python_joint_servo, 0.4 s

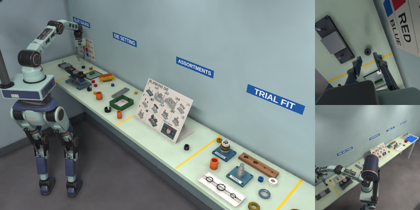R joints 9 68 6 44 -6 68 -42, 709 -82 99, 0 1 -100, 61 -79 -1, 44. Torso joints 420. Base. Camera -1578 -991 1089, 84 8 -53, 10 -100 0
arm.servo_j([0.161, 1.187, 0.105, 0.771, -0.099, 1.190, -0.737])
arm.gripper.move(0.044)
torso.move(0.420)
base.move(0.000, 0.000, 0.000)

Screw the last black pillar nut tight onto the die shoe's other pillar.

arm.servo_j([0.160, 1.254, 0.103, 0.776, -0.101, 1.109, -0.741])
